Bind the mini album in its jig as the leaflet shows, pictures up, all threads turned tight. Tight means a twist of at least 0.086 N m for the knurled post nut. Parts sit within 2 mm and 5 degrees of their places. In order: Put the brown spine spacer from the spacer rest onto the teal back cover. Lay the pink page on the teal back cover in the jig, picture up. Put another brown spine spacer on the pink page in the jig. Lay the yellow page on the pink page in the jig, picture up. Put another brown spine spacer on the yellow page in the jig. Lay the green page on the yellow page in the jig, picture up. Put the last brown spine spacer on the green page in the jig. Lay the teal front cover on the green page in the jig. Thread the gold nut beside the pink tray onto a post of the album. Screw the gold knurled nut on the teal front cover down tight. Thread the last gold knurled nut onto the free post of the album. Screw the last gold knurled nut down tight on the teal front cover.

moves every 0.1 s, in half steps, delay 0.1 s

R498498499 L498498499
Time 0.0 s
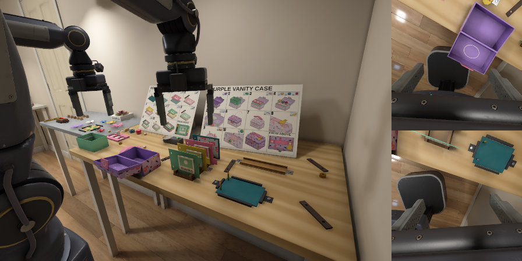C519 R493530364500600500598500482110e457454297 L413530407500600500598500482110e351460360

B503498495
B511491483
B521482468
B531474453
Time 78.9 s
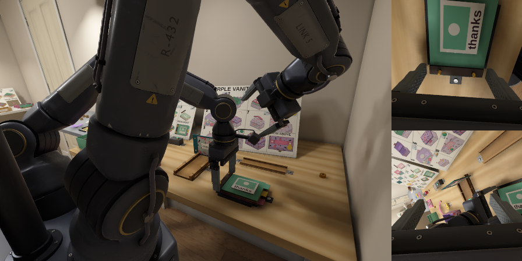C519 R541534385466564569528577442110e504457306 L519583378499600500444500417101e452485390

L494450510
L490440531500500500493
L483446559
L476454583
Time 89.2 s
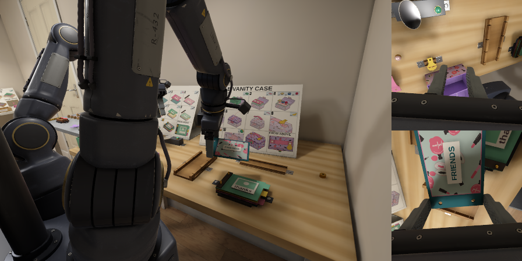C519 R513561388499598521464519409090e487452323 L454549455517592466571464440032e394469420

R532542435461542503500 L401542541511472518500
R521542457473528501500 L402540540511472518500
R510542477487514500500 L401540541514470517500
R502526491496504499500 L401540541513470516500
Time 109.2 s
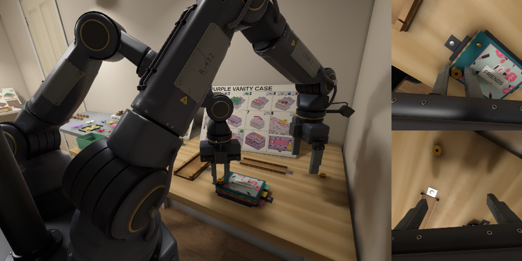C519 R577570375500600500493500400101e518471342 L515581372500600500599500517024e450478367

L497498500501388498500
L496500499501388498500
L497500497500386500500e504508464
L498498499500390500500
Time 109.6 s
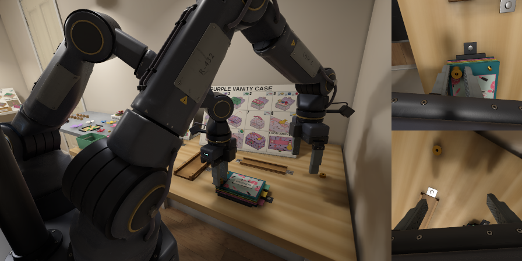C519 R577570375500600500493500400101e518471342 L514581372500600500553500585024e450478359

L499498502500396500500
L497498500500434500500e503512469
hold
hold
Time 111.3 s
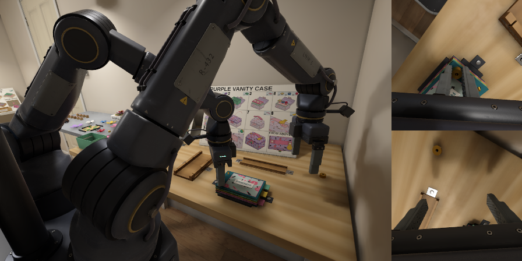C519 R577570375500600500493500400101e517472342 L514581372500600500496500600016e451480353

L497498500500588500500
L497498500500608500500
L497498500500612500500
L498498499500612500500
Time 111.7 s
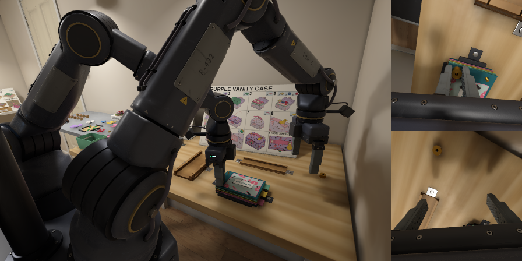C519 R577570375500600500493500400101e517472342 L514581372500600500557500582016e450478360

L498498499500610500500
L498498499500614500500
L497498500500612500500
L497498500500612500500
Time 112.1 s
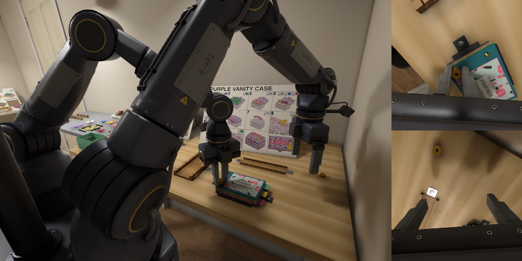C519 R577570375500600500493500400101e517472342 L515581372500600500599500513016e450477369

L497498500500612500500
L498498499500612500500
L498498499500614500500
L496498499500612500500
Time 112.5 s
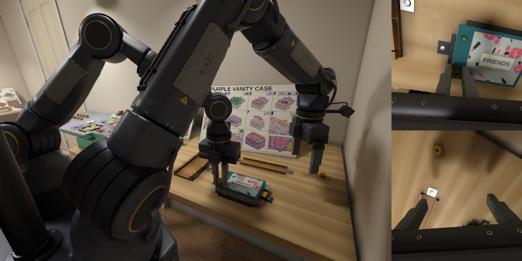C519 R577570375500600500493500400101e517472342 L515581372500600500576500435016e449478378

L496500499500612500500
L497500500500614500500
L498498499500612500500
L498498499500610500500
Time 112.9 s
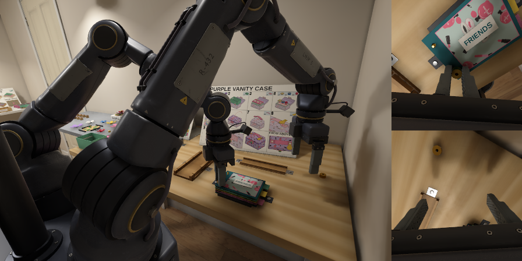C519 R577570375500600500493500400101e517472342 L515581372500600500503500400016e449481386

L497500500500614500500
L497500500500614500500
L496498499500612500500
L497498500500612500500
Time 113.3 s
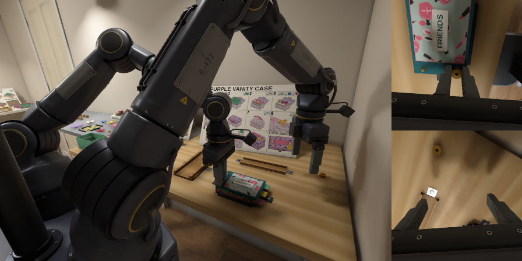C519 R577570375500600500493500400101e517472342 L515581372500600500427500431016e449484394

L497500500500612500500
L498500499500612500500
L497498497500612500500
L497500500500614500500
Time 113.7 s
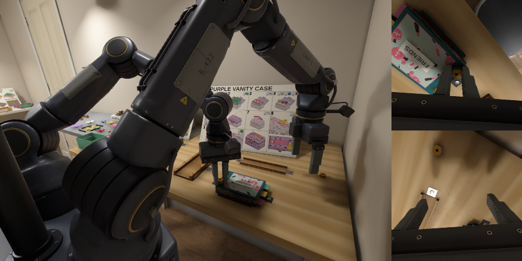C519 R577570375500600500493500400101e517471342 L515581372500600500400500497016e449487399

L497500500500612500500
L497498500500612500500
L497500500500612500500
L498500499500614500500e503530527
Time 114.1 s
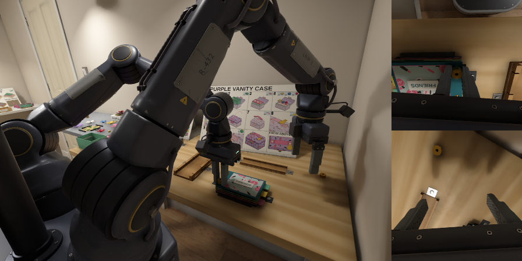C519 R577570375500600500493500400101e517472342 L514581372500600500440500580016e450493405

L498500499500610500500
L498500499500612500500
L498500499500606500500
L498500499500568500500
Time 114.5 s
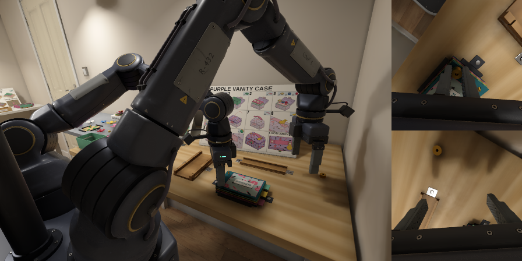C519 R577570375500600500493500400101e518471342 L514581372500600501517499598016e450498410

L498498499500524500500
hold
hold
L498500499498498499510
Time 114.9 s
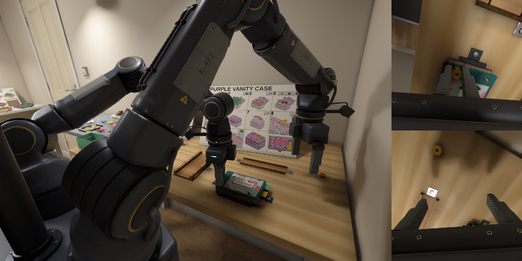C519 R577570375500600500493500400101e518471342 L514581372500600501537499593016e450499410

L497500500498500499508
L497498500500500500500
hold
L498498499500492500500
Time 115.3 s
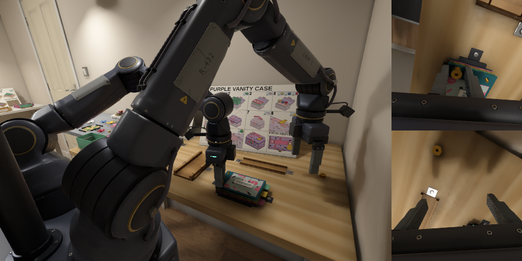C519 R577570375500600500493500400101e518471342 L514581372500600500537500593025e450499410

L498500499500454500500
L497498500500412500500
L497498500500392500500e499482486
L497498500500390500500
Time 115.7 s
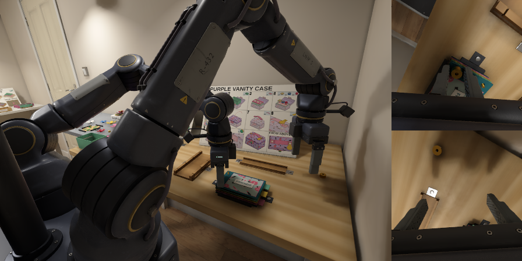C519 R577570375500600500493500400101e518471342 L515581372500600500493500600024e450496408

L498498499501390498500
L497498497501386498500
L496498499500386500500
L497498500500388500500
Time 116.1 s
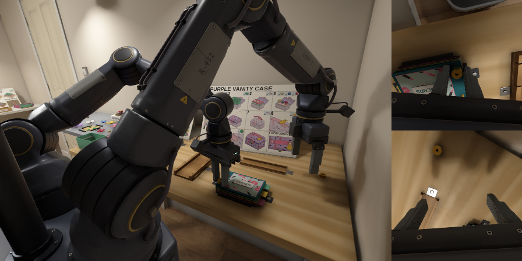C519 R577570375500600500493500400101e518471342 L514581372500600500421500561024e449490403

L497498500500390500500
L497498500500390500500e500484479
L497498500500386500500
L498498499500388500500
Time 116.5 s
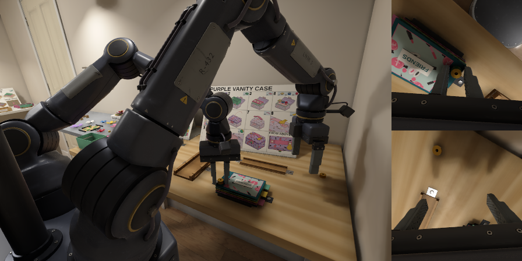C519 R577570375500600500493500400101e518471342 L514581372500600500400500493024e449487399

L498498499500386500500
L498498499500388500500
L497498500500388500500
L497498500500386500500
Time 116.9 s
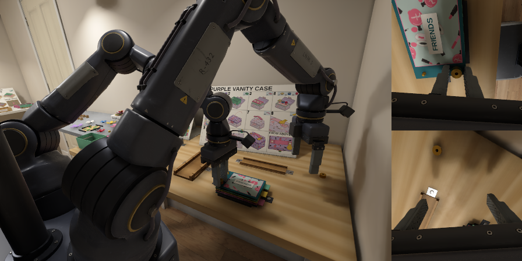C519 R577570375500600500493500400101e518471342 L515581372500600500446500416024e449482390

L497498500502388501500
L498498499502388501500
L498498499501386498500
L497498500501386498500
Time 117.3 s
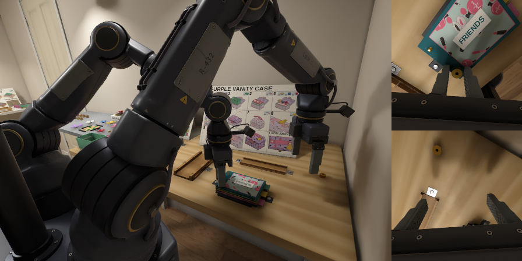C519 R577570375500600500493500400101e518471342 L515581372500600500527500404024e450479382

L496498499500388500500
L497498500500388500500
L497500500500390500500
L498500499500390500500
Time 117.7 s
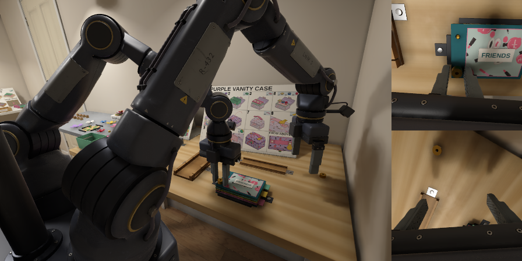C519 R577570375500600500493500400101e518471342 L515581372500600500590500456024e450478373

L498498499501388498500
L497498500501388498500
L496498499500390500500
L497498500500388500500e503506469
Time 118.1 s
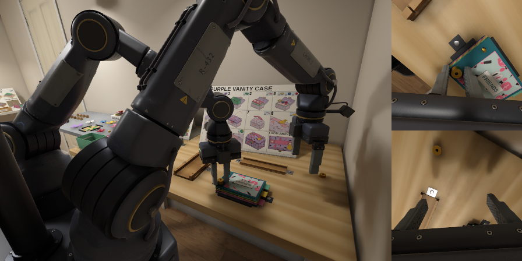C519 R577570375500600500493500400101e518471342 L515581372500600500593500538024e450478364

L497498500500390500500
L497498500500388500500
L498498499501388498500
L498498499501396498500
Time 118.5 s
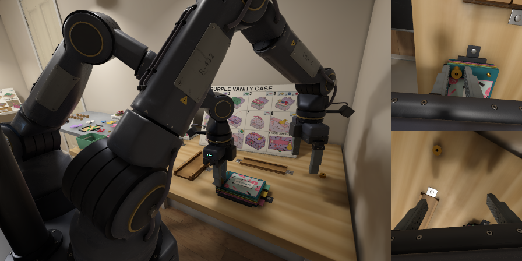C519 R577570375500600500493500400101e518471342 L515581372500600500535500594024e450479356

L496500499500432500500e505512467
L497498500
hold
L497498500500500500489
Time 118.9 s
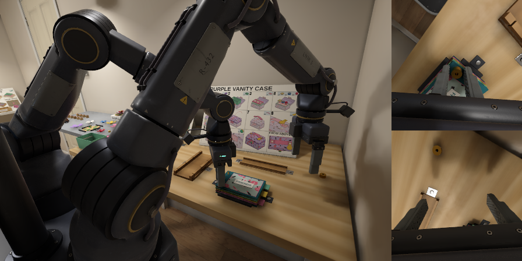C519 R577570375500600500493500400101e518471342 L514581372500600500495500600024e451480352

hold
hold
hold
hold
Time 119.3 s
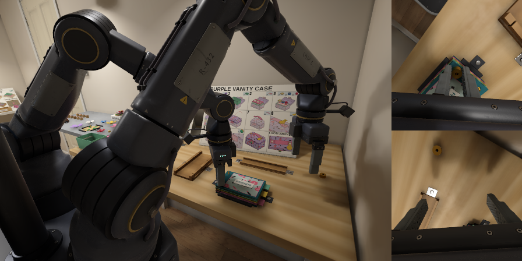C519 R577570375500600500493500400101e518471342 L514581372500600500495500600017e451480352

hold
L498500499501500498494
hold
hold
L498500499500548500500
